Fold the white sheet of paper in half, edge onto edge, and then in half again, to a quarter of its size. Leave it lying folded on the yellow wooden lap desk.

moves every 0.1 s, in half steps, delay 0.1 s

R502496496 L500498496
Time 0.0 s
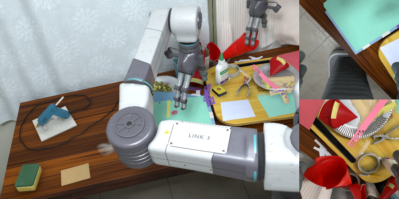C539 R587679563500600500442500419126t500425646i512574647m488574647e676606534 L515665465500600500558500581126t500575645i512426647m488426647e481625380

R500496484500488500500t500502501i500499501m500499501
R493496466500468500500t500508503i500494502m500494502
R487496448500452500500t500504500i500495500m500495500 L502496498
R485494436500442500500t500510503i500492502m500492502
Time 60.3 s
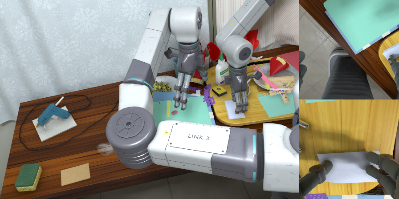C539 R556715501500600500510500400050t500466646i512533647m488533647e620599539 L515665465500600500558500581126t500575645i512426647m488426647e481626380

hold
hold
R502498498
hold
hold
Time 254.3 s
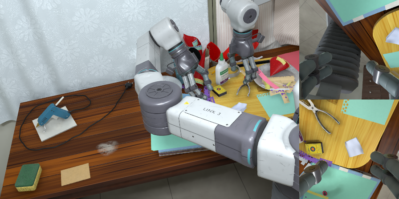C539 R559682504499600502543503410065t500458645i512540647m488541646e644618545 L526679480545581462549513586052t500535646i512466646m488466646e495630407

hold
hold
hold
hold
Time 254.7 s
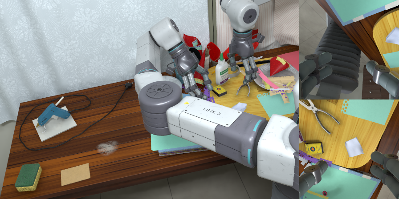C539 R559683504499600502543503410065t500458645i512541647m488541646e644618545 L526679480545581462549513586052t500535646i512466646m488466646e495630407

done
